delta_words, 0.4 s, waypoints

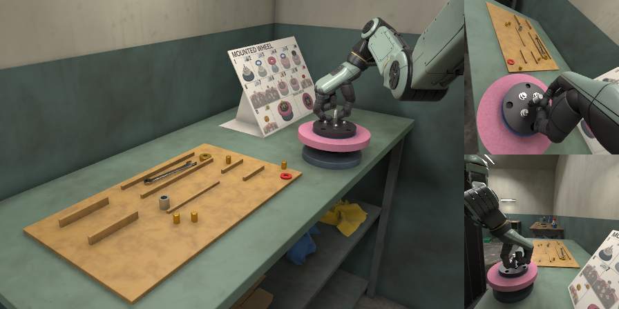R 289 390 1113, 7 100 0, -100 7 -3, 0, tips 21 41 130, 25 67 132, 8 52 78, -13 50 70. Base. Camera 493, 0 41 91, 100 0 0

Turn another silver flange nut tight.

R right 3 down 2 away 2 cw 32 open 1t506532478i506471475m500501498r500502496 B500500500
